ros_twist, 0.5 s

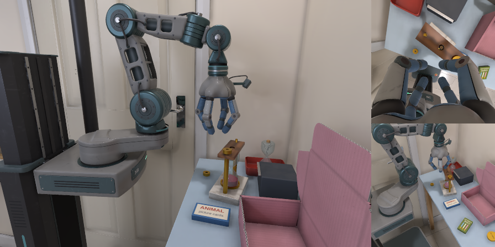R 428 29 220, 0 0 -100, -49 -87 0, 42, tips 0 -31 158, 30 0 157, 0 30 158, -31 0 157. Base. Camera 387 -638 406, -8 96 -26, 100 8 0

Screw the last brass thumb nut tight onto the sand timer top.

twist: {linear: {x: -0.058, y: 0.124, z: -0.050}, angular: {x: 0.00, y: -0.01, z: 1.89}}
gripper: {position: 0.042}
thumb: {thumb_x: 0.000, thumb_y: 0.000, thumb_z: 0.000}
index: {index_x: 0.000, index_y: 0.000, index_z: 0.000}
middle: {middle_x: 0.000, middle_y: 0.000, middle_z: 0.000}
ring: {ring_x: 0.000, ring_y: 0.000, ring_z: 0.000}
cmd_vel: {linear: {x: 0.000, y: 0.000}, angular: {z: 0.000}}
